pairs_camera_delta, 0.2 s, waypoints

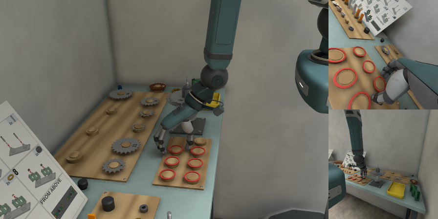R 34 112 944, 4 90 43, -99 8 -9, 54, tips 15 12 124, 23 82 125, 7 81 125. Base. Camera 533, -5 -90 -44

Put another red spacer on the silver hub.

position x=+0 y=+0 z=+0 rotation rx=-0.1 ry=+0.0 rz=+0.0 grip=-6 thumb thumb_x=+0 thumb_y=+6 thumb_z=+0 index index_x=+0 index_y=-5 index_z=+0 middle middle_x=+0 middle_y=-5 middle_z=+0 | base forward=+0 left=+0 turn_left=+0.0
